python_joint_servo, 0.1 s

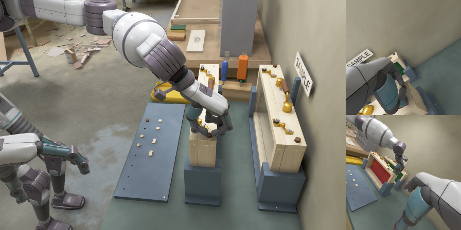R joints 73 99 -54 111 118 -34 -29, 619 -515 347, 25 15 -96, 84 46 29, 119, tips 21 -14 152, 30 130 154, 6 130 155. L joints 107 -8 -84 45 50 -69 59, 937 -244 252, 0 0 -100, -100 0 0, 0, tips 24 -43 133, 27 -72 135, 9 -56 78. Torso joints 474. Base. Camera 954 -828 783, -16 77 -62, 99 15 -6
right.servo_j([1.282, 1.723, -0.948, 1.930, 2.055, -0.585, -0.509])
right.gripper.move(0.119)
right.move_thumb(0.021, -0.014, 0.152)
right.move_index(0.030, 0.130, 0.154)
right.move_middle(0.006, 0.130, 0.155)
left.servo_j([1.875, -0.144, -1.469, 0.790, 0.869, -1.211, 1.030])
left.gripper.move(0.000)
left.move_thumb(0.024, -0.043, 0.133)
left.move_index(0.027, -0.072, 0.135)
left.move_middle(0.009, -0.056, 0.078)
torso.move(0.474)
base.move(0.000, 0.000, 0.000)

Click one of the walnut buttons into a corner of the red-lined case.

left.servo_j([1.876, -0.144, -1.467, 0.790, 0.869, -1.214, 1.029])
left.move_thumb(0.024, -0.049, 0.130)
left.move_index(0.028, -0.066, 0.133)
